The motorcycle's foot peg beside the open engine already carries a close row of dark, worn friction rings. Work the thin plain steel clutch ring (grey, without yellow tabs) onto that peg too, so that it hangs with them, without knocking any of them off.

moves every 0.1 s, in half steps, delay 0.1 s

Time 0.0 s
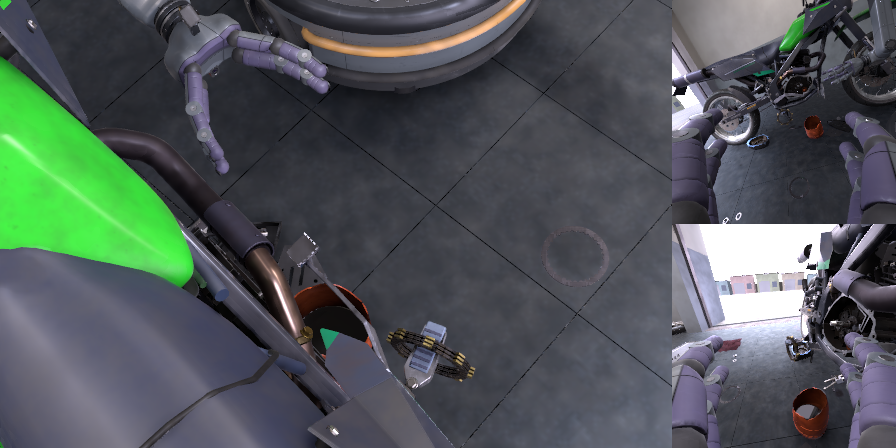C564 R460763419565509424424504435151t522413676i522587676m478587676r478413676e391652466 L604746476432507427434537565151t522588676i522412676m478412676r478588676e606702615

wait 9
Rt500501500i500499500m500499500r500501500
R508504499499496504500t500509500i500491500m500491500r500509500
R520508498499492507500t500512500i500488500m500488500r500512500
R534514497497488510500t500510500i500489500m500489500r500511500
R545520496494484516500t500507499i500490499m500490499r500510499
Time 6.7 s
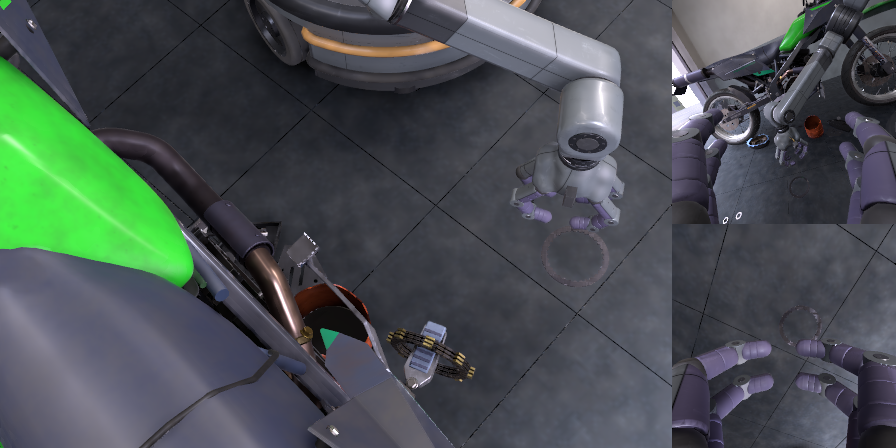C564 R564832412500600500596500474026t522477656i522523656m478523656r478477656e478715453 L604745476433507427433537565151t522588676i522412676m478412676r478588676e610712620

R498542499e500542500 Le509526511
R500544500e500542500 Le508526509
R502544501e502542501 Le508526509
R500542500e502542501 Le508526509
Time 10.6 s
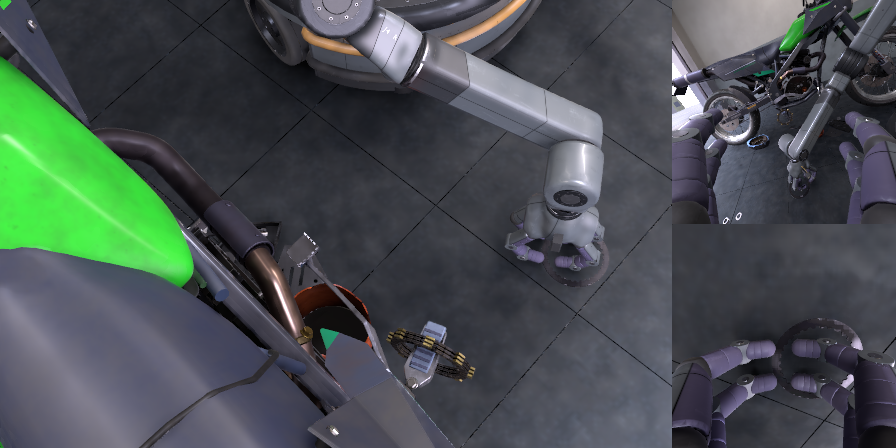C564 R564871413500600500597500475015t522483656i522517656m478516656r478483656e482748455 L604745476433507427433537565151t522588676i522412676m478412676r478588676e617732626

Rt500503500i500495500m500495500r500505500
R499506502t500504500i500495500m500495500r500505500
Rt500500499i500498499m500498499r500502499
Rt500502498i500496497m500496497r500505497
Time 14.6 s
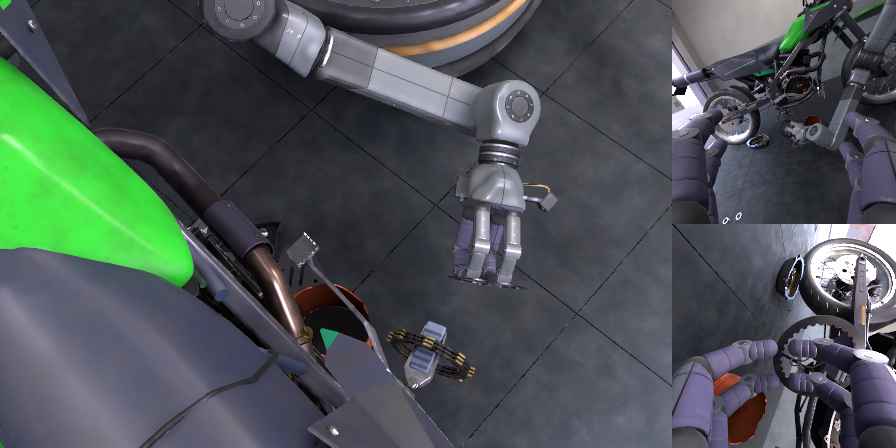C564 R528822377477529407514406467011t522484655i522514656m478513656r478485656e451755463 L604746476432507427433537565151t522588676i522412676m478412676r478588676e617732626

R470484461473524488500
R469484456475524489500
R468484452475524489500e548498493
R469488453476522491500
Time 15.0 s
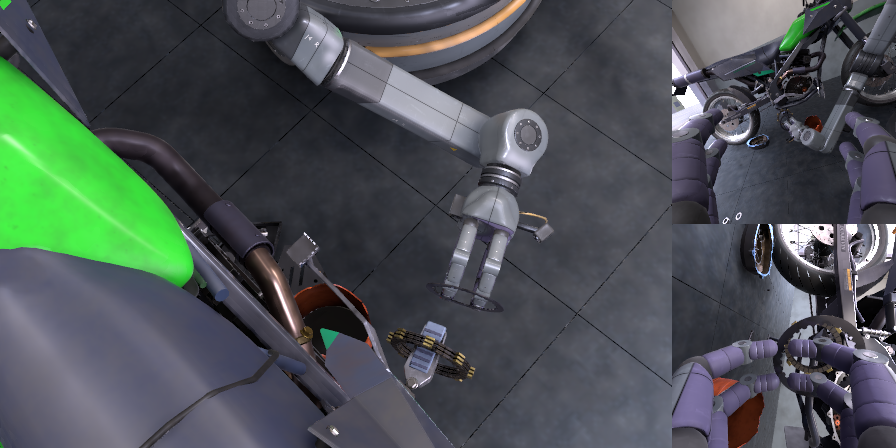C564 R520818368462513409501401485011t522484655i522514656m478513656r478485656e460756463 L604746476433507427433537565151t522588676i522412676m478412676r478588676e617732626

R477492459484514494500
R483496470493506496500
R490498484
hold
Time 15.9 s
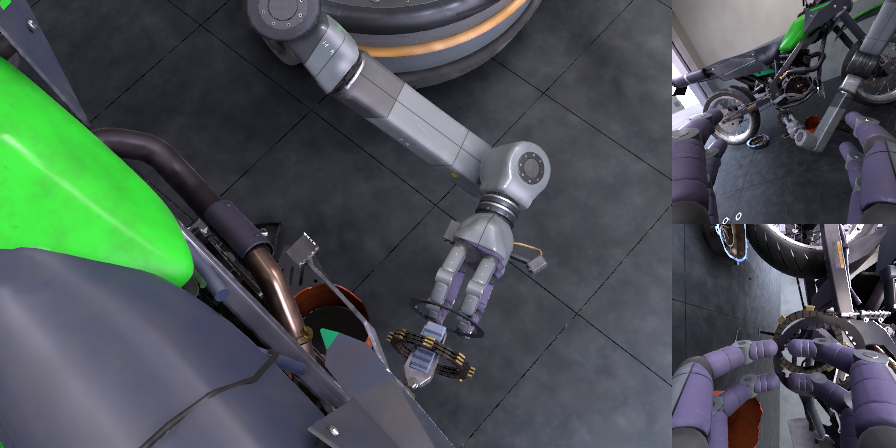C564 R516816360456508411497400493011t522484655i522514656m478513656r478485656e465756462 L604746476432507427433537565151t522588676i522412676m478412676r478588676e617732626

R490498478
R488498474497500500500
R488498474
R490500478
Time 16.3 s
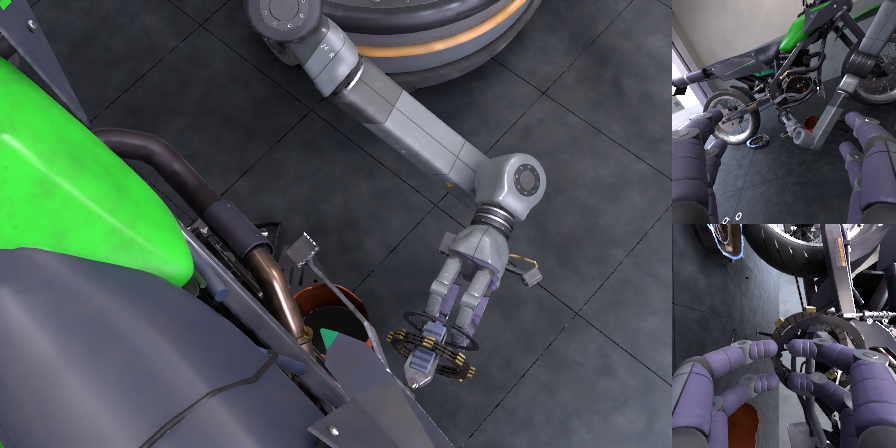C564 R514816355456506411497400495011t522484655i522514656m478513656r478485656e466755460 L604746476432507427433537565151t522588676i522412676m478412676r478588676e617732626

R489502483
R493506486
R495508490
R497508495
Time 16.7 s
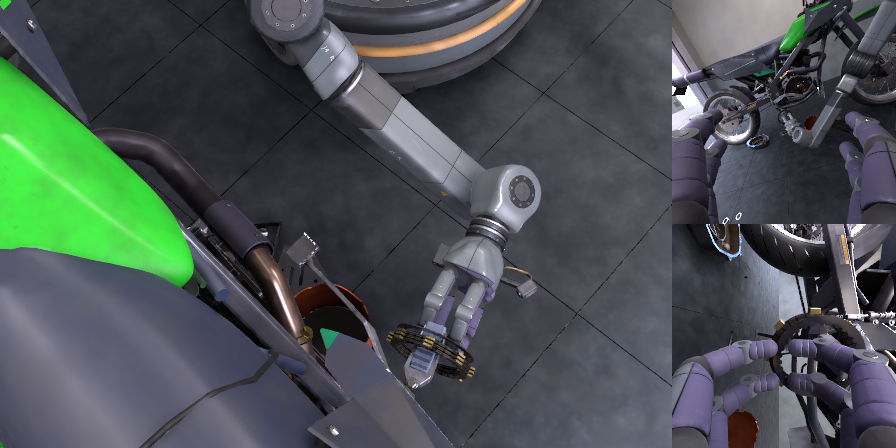C564 R512817352456506411497400495011t522484655i522514656m478513656r478485656e467754460 L604746476432507427433537565151t522588676i522412676m478412676r478588676e617732626

R498508496
R500506497
hold
hold
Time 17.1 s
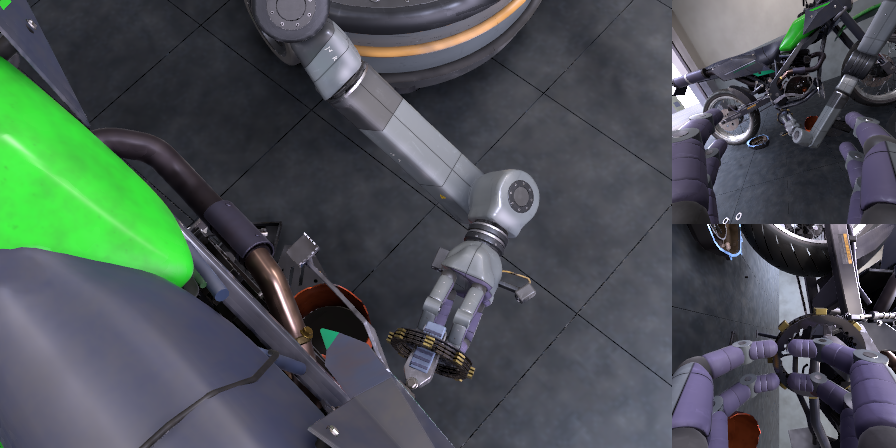C564 R511818351456506410497400495011t522484656i522514656m478513656r478485656e468754460 L604746476432507427433537565151t522588676i522412676m478412676r478588676e617732626

Rt500502499i500496499m500496498r500505498
Rt500499500i500499500m500499500r500501500
Rt500498500i500502500m500501500r500498500
Rt500497500i500503500m500503500r500497500
Rt500496500i500504500m500504500r500495500
Rt500494500i500507500m500509500r500494500
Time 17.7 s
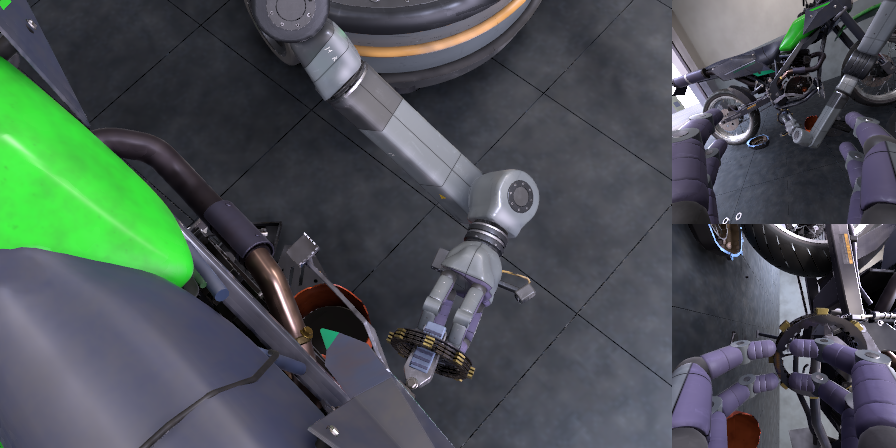C564 R511818351456506410497400494017t522481656i522517656m478516656r478482656e468754460 L604746476432507427433537565151t522588676i522412676m478412676r478588676e617732626

Rt500496500m500507500
hold
hold
hold
hold
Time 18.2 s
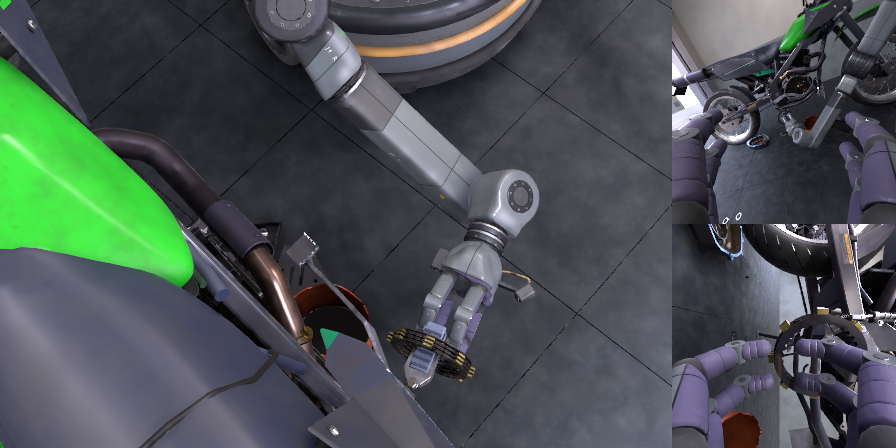C564 R511818351456506410497400494026t522477656i522523656m478522656r478478656e468754460 L604746476432507427433537565151t522588676i522412676m478412676r478588676e617732626

hold
R502500501
R504500508
R507500516
R512498523
R519498537
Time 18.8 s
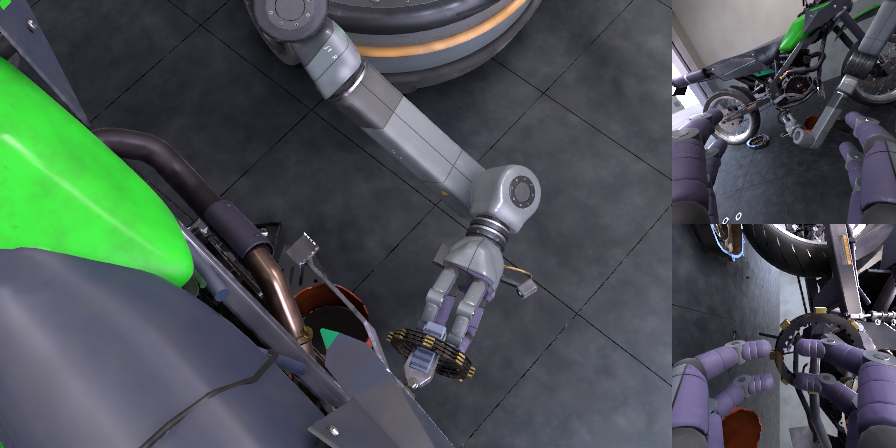C564 R513818354456506410497400494026t522477656i522523656m478522656r478478656e467755461 L604746476432507427433537565151t522588676i522412676m478412676r478588676e617732626

R526496553
R533492567
R537486573e494510513
R537484573e495508512
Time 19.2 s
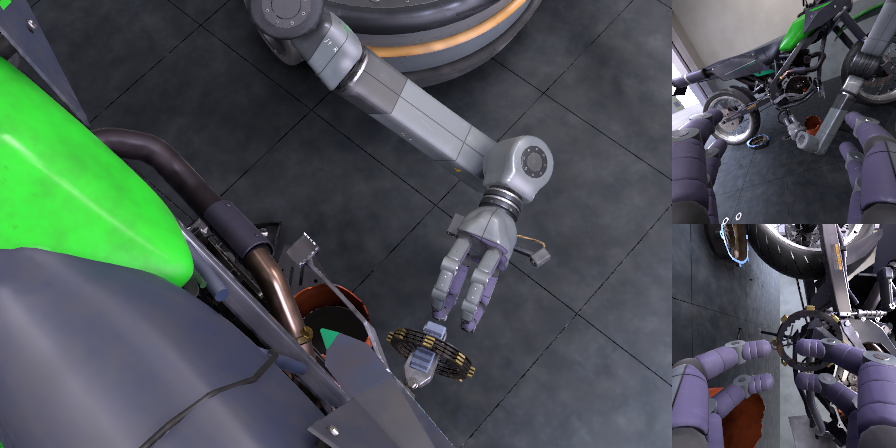C564 R520816368456507410496400494026t522477656i522523656m478523656r478478656e465757464 L604746476432507427433537565151t522588676i522412676m478412676r478588676e617732626

R532484564
R524488549
R515490531
R507492516
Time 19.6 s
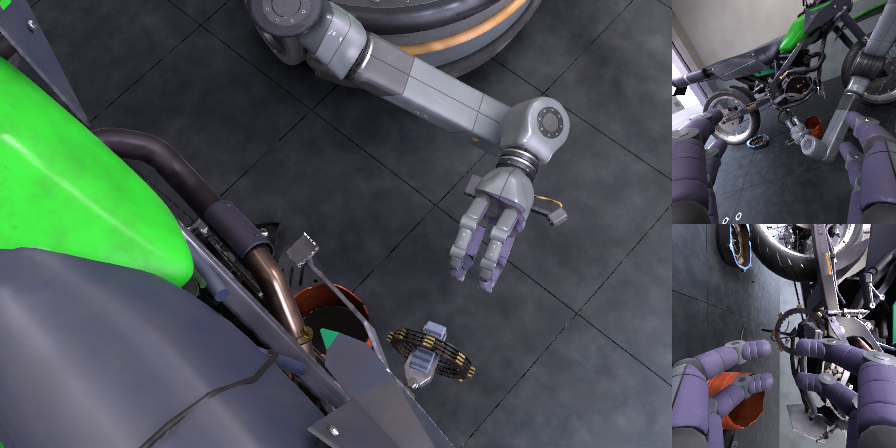C564 R526813380456507410497400494026t522477656i522523656m478523656r478478656e465759467 L604746476432507427433537565151t522588676i522412676m478412676r478588676e617732626

hold
hold
hold
hold
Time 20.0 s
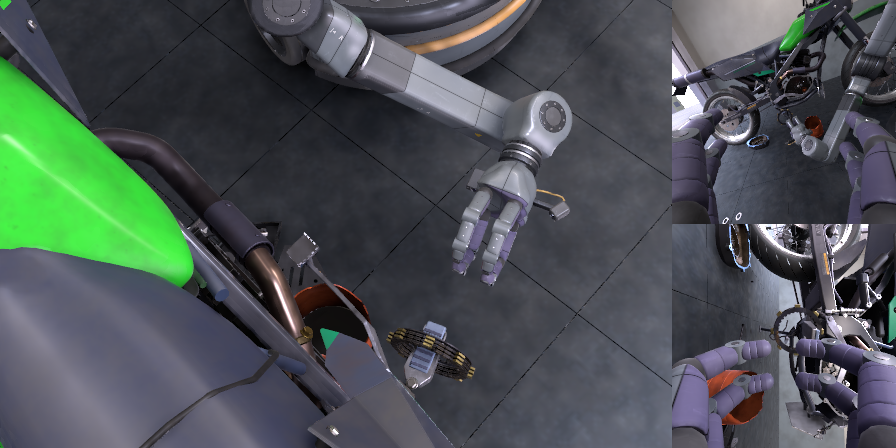C564 R526813380456506410497400494026t522477656i522523656m478523656r478478656e465759467 L604746476432507427433537565151t522588676i522412676m478412676r478588676e617732626

hold
hold
hold
hold
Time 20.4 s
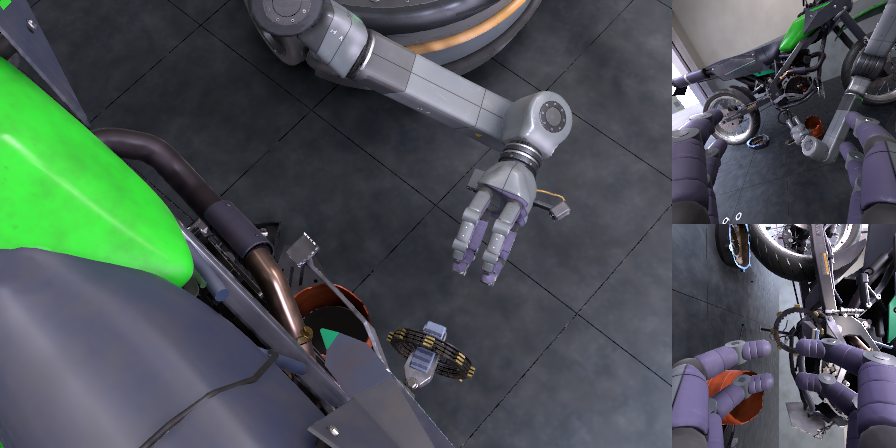C564 R526813380456506410497400494026t522477656i522523656m478523656r478478656e465759467 L604746476432507427433537565151t522588676i522412676m478412676r478588676e617732626

hold
hold
hold
hold
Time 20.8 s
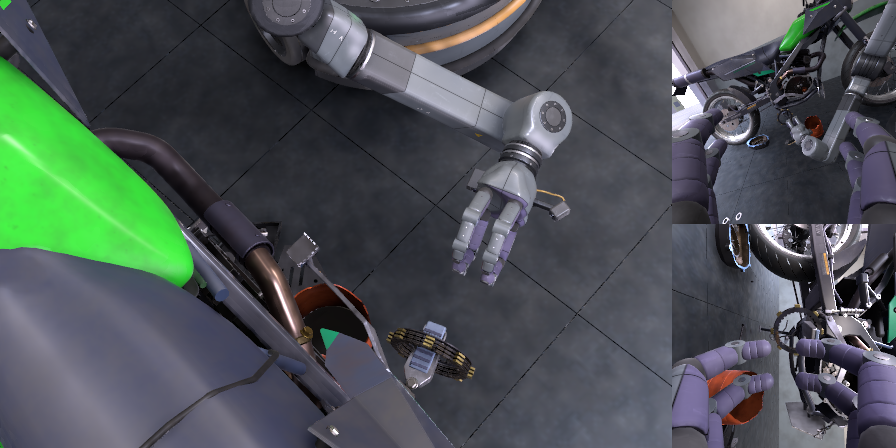C564 R526813380456506410497400494026t522477656i522523656m478523656r478478656e465759467 L604746476432507427433537565151t522588676i522412676m478412676r478588676e617732626

done
